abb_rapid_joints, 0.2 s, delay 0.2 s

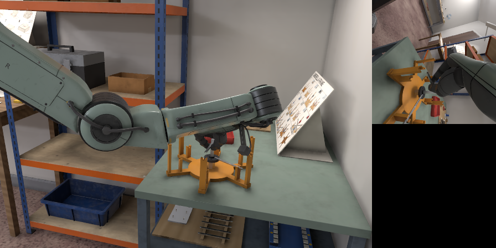R joints -29 45 55 59 -112 -138, 522 458 124, -5 63 -78, -98 11 15, 0, tips 20 46 148, 22 66 150, 8 54 76, -13 51 67. Torso joints 659. Base. Camera 646 -372 470, -22 92 -32, 97 24 3
MoveAbsJ [-28.7,45.3,54.7,59.2,-111.7,-137.9], vmax, fine, tool0;
g_MoveTo 0.0;
Set_thumb [19.9,46.2,148.4];
Set_index [21.9,66.2,150.1];
Set_middle [8.2,54.2,76.2];
Set_ring [-13.5,51.4,67.2];
Set_torso [658.7];
Set_base [0.0,0.0,0.0];

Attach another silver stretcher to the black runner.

MoveAbsJ [-29.8,48.0,41.5,55.8,-108.3,-149.2], vmax, fine, tool0;
Set_thumb [22.3,58.3,144.3];
Set_index [23.7,53.9,145.6];
Set_middle [8.2,53.3,76.7];
Set_ring [-13.4,50.6,67.8];
Set_base [-0.2,0.0,0.0];
